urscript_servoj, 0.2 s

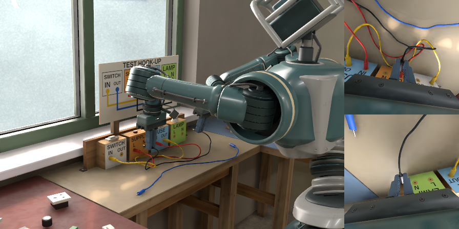R joints 107 45 -123 100 -98 57 -121, 535 -236 63, 31 0 -95, 2 100 0, 10. L joints 97 18 -109 78 -81 73 -120, 532 70 67, 4 -1 -100, -4 100 -1, 10. Torso joints 301. Base. Camera -407 1124 554, 60 -76 -25, -78 -63 3
servoj([1.8592, 0.7843, -2.1419, 1.7439, -1.7133, 0.9950, -2.1132]) # right
rq_move(232) # right
servoj([1.6972, 0.3142, -1.9008, 1.3615, -1.4212, 1.2817, -2.0918]) # left
rq_move(232) # left
set_torso([0.301])
set_base([0.000, 0.000, 0.0000])

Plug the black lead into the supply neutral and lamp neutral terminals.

rq_move(254) # right
servoj([1.6768, 0.2903, -1.9019, 1.3218, -1.4302, 1.2706, -2.1330]) # left
rq_move(255) # left
